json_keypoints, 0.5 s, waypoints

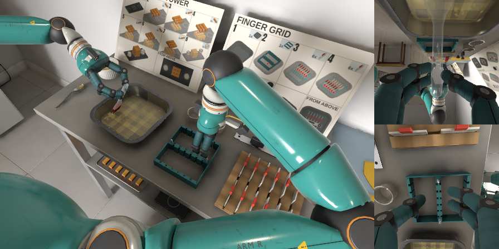R 400 -304 113, 0 1 -100, -97 24 0, 33, tips 0 -26 146, 12 24 147, -12 24 147. L 475 -28 150, -27 -84 -48, 95 -33 3, 12, tips 0 15 144, 12 -13 146, -12 -13 146. Camera 68 -328 594, 61 15 -78, 29 -96 4
{"right": {"points": [399.5, -304.6, 232.8, 425.6, -310.2, 112.9, 374.4, -297.4, 112.7], "thumb": [0.0, -25.7, 145.6], "index": [11.5, 24.1, 146.7], "middle": [-11.5, 24.1, 146.7]}, "left": {"points": [507.8, 72.9, 207.1, 490.0, -32.6, 150.5, 460.2, -22.4, 149.6], "thumb": [0.0, 15.2, 144.4], "index": [11.5, -13.5, 145.8], "middle": [-11.5, -13.5, 145.8]}}

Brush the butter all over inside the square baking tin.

{"right": {"points": [399.3, -305.0, 232.8, 425.5, -310.6, 112.8, 374.1, -297.7, 112.7], "thumb": [0.0, -25.6, 145.6], "index": [11.5, 24.5, 146.8], "middle": [-11.5, 24.5, 146.8]}, "left": {"points": [472.7, 77.0, 189.6, 447.8, -28.1, 136.4, 429.0, -21.5, 135.8], "thumb": [0.0, -12.0, 130.2], "index": [11.5, 9.1, 135.0], "middle": [-11.5, 11.1, 133.2]}}
